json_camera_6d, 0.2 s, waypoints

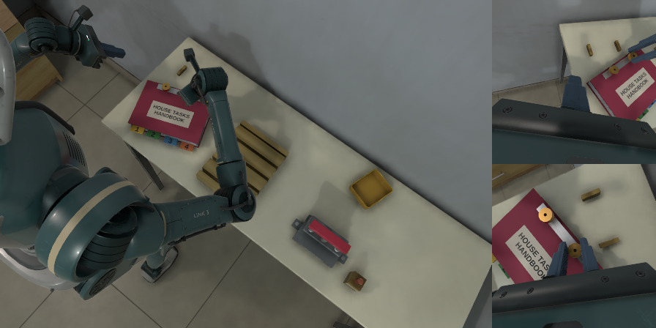R -166 -215 1009, -41 -7 91, 71 -65 27, 22. L -360 -316 966, 58 -6 82, 47 84 -27, 0. Base. Camera 1755, 6 -33 -94
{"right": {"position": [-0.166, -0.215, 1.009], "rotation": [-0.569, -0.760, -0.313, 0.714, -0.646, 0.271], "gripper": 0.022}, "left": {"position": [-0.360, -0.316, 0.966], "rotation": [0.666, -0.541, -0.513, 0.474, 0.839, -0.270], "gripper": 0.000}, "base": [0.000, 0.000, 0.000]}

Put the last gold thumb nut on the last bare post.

{"right": {"position": [-0.167, -0.213, 1.010], "rotation": [-0.569, -0.761, -0.311, 0.714, -0.645, 0.271], "gripper": 0.000}, "left": {"position": [-0.360, -0.316, 0.966], "rotation": [0.666, -0.541, -0.513, 0.474, 0.839, -0.269], "gripper": 0.000}, "base": [0.000, 0.000, 0.000]}
